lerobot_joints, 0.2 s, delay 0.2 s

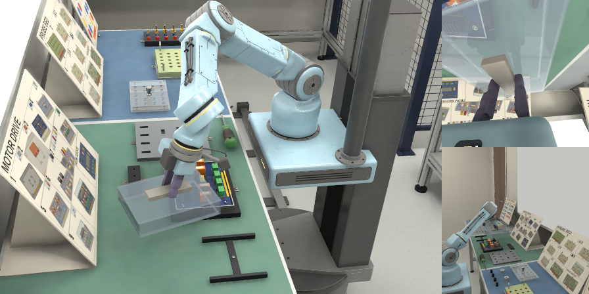R joints -23 53 59 76 -86 81 48, 483 495 122, 30 9 -95, -29 96 0, 27. Torso joints 420. Base. Camera 562 1447 852, -16 -82 -54, -99 16 4
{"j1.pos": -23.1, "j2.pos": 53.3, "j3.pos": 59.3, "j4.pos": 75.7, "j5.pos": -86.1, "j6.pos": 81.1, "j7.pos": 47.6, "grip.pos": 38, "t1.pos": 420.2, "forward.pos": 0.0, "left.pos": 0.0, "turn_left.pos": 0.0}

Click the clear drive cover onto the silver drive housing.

{"j1.pos": -23.4, "j2.pos": 48.5, "j3.pos": 55.0, "j4.pos": 81.8, "j5.pos": -85.5, "j6.pos": 90.7, "j7.pos": 82.5, "grip.pos": 0, "t1.pos": 420.4, "forward.pos": 0.0, "left.pos": 0.1, "turn_left.pos": 0.0}
